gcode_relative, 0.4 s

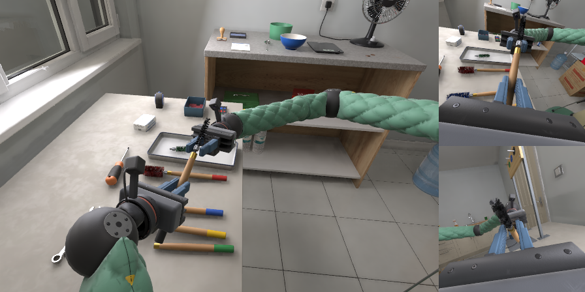R 807 -122 238, 21 95 25, 98 -20 -5, 24. L 820 -36 200, -17 -91 -37, -98 19 0, 16. Camera 680 308 577, 14 -79 -59, -98 -20 4

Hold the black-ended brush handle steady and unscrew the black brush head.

T1 G91 G1 X-5.9 Y2.5 Z1.8 A-0.5 B29.8 C-22.4 S23.9
T2 G91 G1 X0.3 Y0.0 Z-0.4 A0.0 B0.0 C0.0 S0.2
